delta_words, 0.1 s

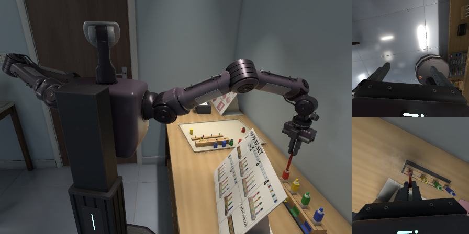R 510 502 780, 0 100 0, 56 0 -83, 9. L -570 612 1213, 0 100 0, 99 0 -17, 110. Base. Camera 706, 1 41 91, 100 -2 0

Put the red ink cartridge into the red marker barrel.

R down 2 close 9 L right 0 B500500500
